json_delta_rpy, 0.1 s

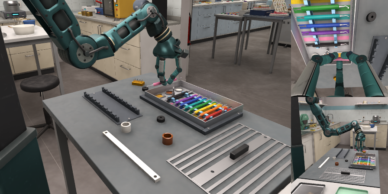R 414 -312 86, 0 1 -100, -27 96 1, 12, tips 0 -12 152, 11 6 152, -15 8 153. Base. Camera -418 -412 402, 89 19 -42, 20 -98 -2

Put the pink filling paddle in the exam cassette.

{"arm": {"position": {"x": 2.2, "y": -17.7, "z": -4.0}, "rotation": {"roll": 0.0, "pitch": 0.0, "yaw": 0.8}, "grip": 0.00}}
